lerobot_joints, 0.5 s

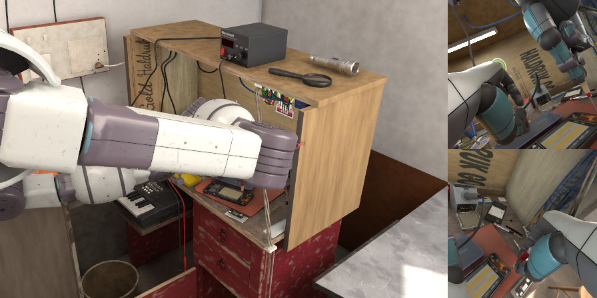R joints 87 20 -96 89 37 -99 126, 741 -17 862, 8 -1 -100, 63 -77 6, 0, tips 21 44 153, 25 70 155, 9 56 79. L joints 25 15 -20 92 -18 -12 43, 793 100 829, 71 -25 -65, -67 5 -75, 0, tips 24 -45 133, 27 -72 135, 9 -54 93. Torso joints 524. Base. Camera -74 -853 1592, 58 66 -47, 76 -65 3
{"right_j1.pos": 87.4, "right_j2.pos": 19.6, "right_j3.pos": -96.2, "right_j4.pos": 89.4, "right_j5.pos": 37.1, "right_j6.pos": -98.8, "right_j7.pos": 125.6, "right_grip.pos": 0, "right_thumb_x.pos": 21.4, "right_thumb_y.pos": 43.9, "right_thumb_z.pos": 152.9, "right_index_x.pos": 24.6, "right_index_y.pos": 70.0, "right_index_z.pos": 154.9, "right_middle_x.pos": 8.8, "right_middle_y.pos": 55.7, "right_middle_z.pos": 78.8, "left_j1.pos": 25.1, "left_j2.pos": 14.7, "left_j3.pos": -19.8, "left_j4.pos": 92.0, "left_j5.pos": -18.4, "left_j6.pos": -11.5, "left_j7.pos": 42.5, "left_grip.pos": 0, "left_thumb_x.pos": 24.1, "left_thumb_y.pos": -45.0, "left_thumb_z.pos": 133.3, "left_index_x.pos": 26.9, "left_index_y.pos": -71.7, "left_index_z.pos": 135.5, "left_middle_x.pos": 8.6, "left_middle_y.pos": -54.3, "left_middle_z.pos": 92.9, "t1.pos": 523.9, "forward.pos": 0.0, "left.pos": 0.0, "turn_left.pos": 0.0}

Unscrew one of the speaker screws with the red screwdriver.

{"right_j1.pos": 87.3, "right_j2.pos": 18.4, "right_j3.pos": -96.1, "right_j4.pos": 88.0, "right_j5.pos": 37.8, "right_j6.pos": -101.1, "right_j7.pos": 127.6, "right_grip.pos": 0, "right_thumb_x.pos": 23.2, "right_thumb_y.pos": 56.9, "right_thumb_z.pos": 148.9, "right_index_x.pos": 26.3, "right_index_y.pos": 55.8, "right_index_z.pos": 150.0, "right_middle_x.pos": 8.8, "right_middle_y.pos": 55.7, "right_middle_z.pos": 78.7, "left_j1.pos": 25.1, "left_j2.pos": 14.8, "left_j3.pos": -19.9, "left_j4.pos": 92.0, "left_j5.pos": -18.3, "left_j6.pos": -11.4, "left_j7.pos": 42.6, "left_grip.pos": 0, "left_thumb_x.pos": 23.7, "left_thumb_y.pos": -44.6, "left_thumb_z.pos": 133.5, "left_index_x.pos": 26.7, "left_index_y.pos": -71.9, "left_index_z.pos": 135.6, "left_middle_x.pos": 8.3, "left_middle_y.pos": -54.4, "left_middle_z.pos": 92.4, "t1.pos": 523.8, "forward.pos": -0.1, "left.pos": 0.0, "turn_left.pos": 0.0}
